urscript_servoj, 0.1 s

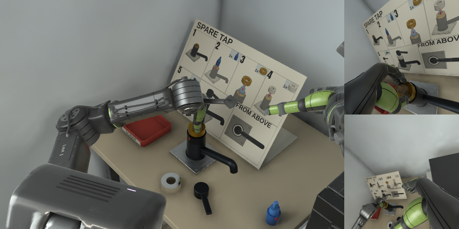R joints 104 13 -40 82 -98 91 -86, 456 64 492, -17 82 -55, 97 5 -22, 96, tips 15 -12 123, 21 106 124, 4 106 125, -13 107 122, -28 104 102. L joints 63 61 -46 105 43 -105 74, 507 411 132, 2 0 -100, -65 -76 -1, 29, tips 17 -28 123, 26 -70 125, 7 -74 125, -10 -43 56, -22 -41 51. Torso joints 323. Base. Camera -17 -296 983, 39 62 -68, 84 -54 -1
servoj([1.8228, 0.2257, -0.7010, 1.4290, -1.7092, 1.5814, -1.5007]) # right
rq_move(0) # right
set_thumb([0.015, -0.012, 0.123]) # right
set_index([0.021, 0.106, 0.124]) # right
set_middle([0.004, 0.106, 0.125]) # right
set_ring([-0.013, 0.107, 0.122]) # right
set_little([-0.028, 0.104, 0.102]) # right
servoj([1.1040, 1.0702, -0.8046, 1.8321, 0.7574, -1.8286, 1.2904]) # left
rq_move(178) # left
set_thumb([0.017, -0.028, 0.123]) # left
set_index([0.026, -0.070, 0.125]) # left
set_middle([0.007, -0.074, 0.125]) # left
set_ring([-0.010, -0.043, 0.056]) # left
set_little([-0.022, -0.041, 0.051]) # left
set_torso([0.323])
set_base([0.000, 0.000, 0.0000])

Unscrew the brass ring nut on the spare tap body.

servoj([1.8237, 0.2258, -0.7008, 1.4306, -1.7091, 1.5820, -1.4990]) # right
servoj([1.1104, 1.0763, -0.8014, 1.8297, 0.7770, -1.8310, 1.2546]) # left
rq_move(217) # left
set_thumb([0.016, -0.031, 0.122]) # left
set_index([0.023, -0.071, 0.124]) # left
set_middle([0.006, -0.073, 0.124]) # left
set_ring([-0.010, -0.042, 0.060]) # left
set_little([-0.021, -0.040, 0.055]) # left
set_base([0.000, 0.000, 0.0001])
